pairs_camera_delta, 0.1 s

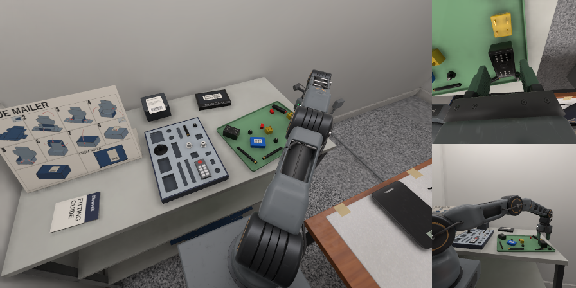R 395 -125 892, 0 64 77, 89 -35 29, 57. Base. Head -21 50. Camera 672, 0 -64 -77

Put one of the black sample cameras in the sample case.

position x=+0 y=+1 z=+0 | base forward=+0 left=+0 turn_left=+0.0
